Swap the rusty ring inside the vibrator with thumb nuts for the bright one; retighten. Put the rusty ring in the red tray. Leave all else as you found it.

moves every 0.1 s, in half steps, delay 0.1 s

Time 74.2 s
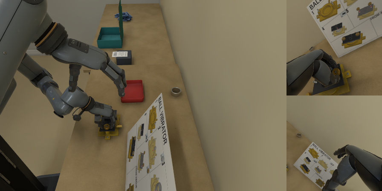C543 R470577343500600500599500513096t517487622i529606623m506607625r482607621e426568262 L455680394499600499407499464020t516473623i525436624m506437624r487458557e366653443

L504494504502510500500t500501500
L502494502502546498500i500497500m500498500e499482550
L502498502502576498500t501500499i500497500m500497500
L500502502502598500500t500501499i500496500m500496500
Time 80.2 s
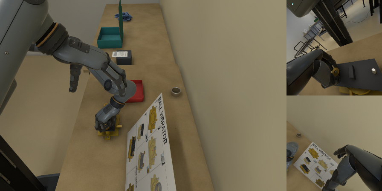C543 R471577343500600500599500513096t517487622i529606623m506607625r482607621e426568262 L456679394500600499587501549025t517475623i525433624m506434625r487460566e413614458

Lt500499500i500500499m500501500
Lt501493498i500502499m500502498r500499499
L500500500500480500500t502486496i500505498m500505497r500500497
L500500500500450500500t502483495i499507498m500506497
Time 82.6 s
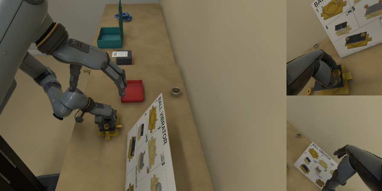C543 R470577343500600501599500513096t517487622i529606623m506607625r482607621e426568262 L456678394500600499403500477024t517476624i525435624m506437624r486457556e370647455

L500502500502606498500t500502499m500496500
L500502500500612500500
L498502498500614500500i500499500m500498500
L498502498498610500500i500498500m500497500r500501505
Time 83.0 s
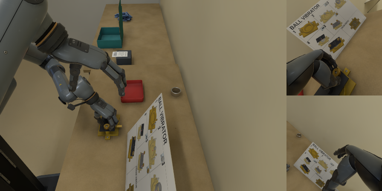C543 R470577343500600500599500513096t517487622i529606623m506607625r482607621e426568262 L456679395499600501415499553030t517478623i525432624m506432624r486457556e376630475

L498502500498606500500t500500501i500498501m500497501
L500500502500604500500i500498501m500497501r500501505
L500500502500602500500r500501505e575456486
L500498500498606500500i500499500r500501505
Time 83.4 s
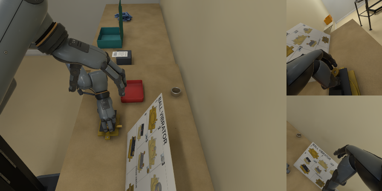C543 R471577343500600500599500513096t517487622i529606623m506607625r482607621e426568262 L456679395500600501477499597033t517478624i526429625m506429625r487458561e392614478

L500498498498612502500r500501504
L500498498498612502500
L500498498498610500500t500496500i500503500m500503500
L500500500500596500500t500494500i500505500m500505500r500500501
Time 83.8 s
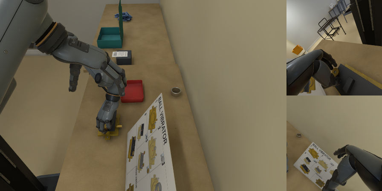C543 R471577343500600500599500513096t517487622i529606623m506607625r482607621e426568262 L456679395501600499563500577032t517478624i526429625m506429625r487460566e408613466

L500500500500578502500m500505500
L500498500500546502500t500495500i500505500m500505500
L498498500t500498500i500501500m500501500
L498500500502504500500t500492498i500503499m500503499r500500498
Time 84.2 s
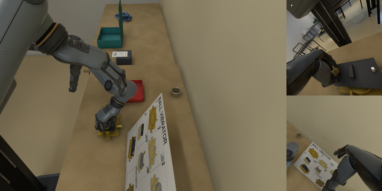C543 R471577343500600500599500513096t517487622i529606623m506607625r482607621e426568262 L456678394499600499587501549023t517474624i525434625m506435625r487459567e414612458

Lt501485495i500506498m500505497r500500497
L498500500500494500500t502482495i499508498m500507497
L498498498500468500500r500500497
L498498498500440500500t502482495i499509498m500507498r500500497
